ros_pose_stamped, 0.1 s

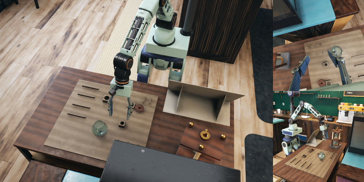R 667 -109 1081, 35 1 -94, 2 -100 0, 78. Base. Camera 1271 115 2060, -61 -14 -78, -25 97 1
pose: {position: {x: 0.6666, y: -0.1094, z: 1.0811}, orientation: {x: -0.984, y: -0.010, z: -0.176, w: 0.001}}
gripper: {position: 0.0779}
base: {forward: 0.0000, left: 0.0000, turn_left: 0.000}

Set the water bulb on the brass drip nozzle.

pose: {position: {x: 0.6639, y: -0.1530, z: 1.0521}, orientation: {x: -0.983, y: -0.006, z: -0.182, w: 0.001}}
